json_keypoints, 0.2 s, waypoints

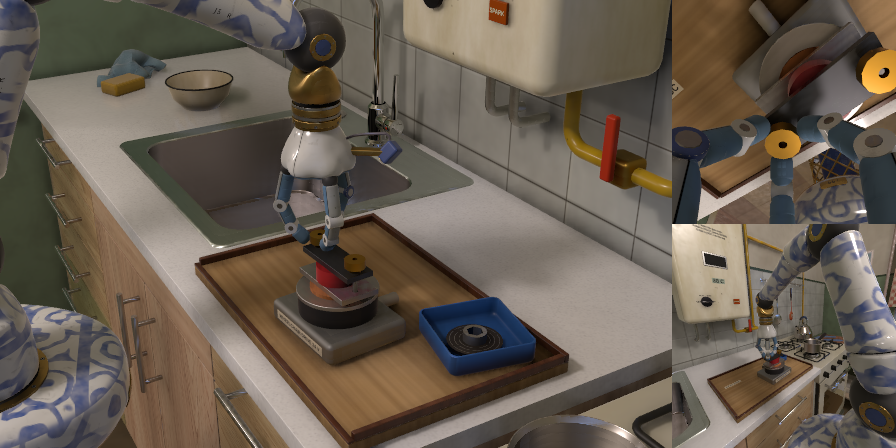R 490 60 138, 1 0 -100, -76 -65 0, 25, tips 0 -20 146, 17 10 146, -19 9 147. Base. Camera 308 -961 660, 17 88 -44, 98 -20 -2
{"arm": {"points": [489.7, 60.3, 258.1, 507.6, 74.6, 138.1, 473.3, 45.6, 138.0], "thumb": [0.0, -20.4, 146.3], "index": [16.8, 9.9, 146.3], "middle": [-19.5, 9.1, 147.2]}, "base": [0.0, 0.0, 0.000]}

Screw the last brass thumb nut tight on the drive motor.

{"arm": {"points": [489.5, 60.3, 258.0, 492.3, 84.1, 138.0, 488.0, 36.2, 138.1], "thumb": [0.0, -22.4, 146.3], "index": [18.1, 10.7, 146.3], "middle": [-20.7, 10.2, 146.2]}, "base": [-0.1, 0.3, 0.000]}
